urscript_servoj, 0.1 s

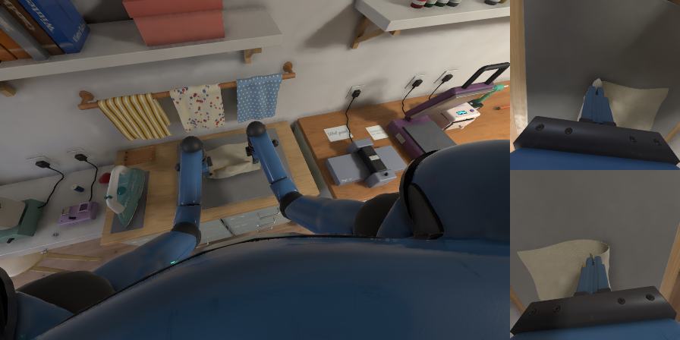R joints -11 19 89 0 -107 -83, 537 -123 925, 0 0 -100, -100 -7 0, 2. L joints -11 16 93 0 -109 -74, 519 128 924, 0 1 -100, 100 7 0, 2. Torso joints 756. Base. Camera 94 -15 1663, 47 -11 -88, -23 -97 0
servoj([-0.1988, 0.3272, 1.5503, 0.0034, -1.8761, -1.4421]) # right
rq_move(249) # right
servoj([-0.2005, 0.2797, 1.6168, -0.0075, -1.8986, -1.2985]) # left
rq_move(249) # left
set_torso([0.756])
set_base([0.000, 0.000, 0.0000])

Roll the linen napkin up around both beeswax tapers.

rq_move(246) # right
servoj([-0.2005, 0.2784, 1.6192, -0.0074, -1.9003, -1.2986]) # left
rq_move(246) # left
